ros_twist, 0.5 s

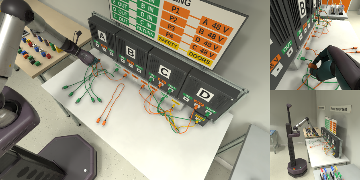R 634 55 962, 58 -6 -81, -9 -100 0, 2, tips 16 35 124, 16 60 125, 7 45 63, -10 43 56, -22 42 51. Base. Camera 145 -603 1760, 47 32 -83, 60 -80 3

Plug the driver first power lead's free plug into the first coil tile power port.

twist: {linear: {x: 0.097, y: 0.046, z: 0.009}, angular: {x: 0.01, y: -0.02, z: 0.32}}
gripper: {position: 0.000}
thumb: {thumb_x: 0.000, thumb_y: 0.000, thumb_z: 0.000}
index: {index_x: 0.000, index_y: 0.000, index_z: 0.000}
middle: {middle_x: 0.000, middle_y: 0.000, middle_z: 0.000}
ring: {ring_x: 0.000, ring_y: 0.000, ring_z: 0.000}
little: {little_x: 0.000, little_y: 0.000, little_z: 0.000}
cmd_vel: {linear: {x: 0.000, y: 0.000}, angular: {z: 0.000}}
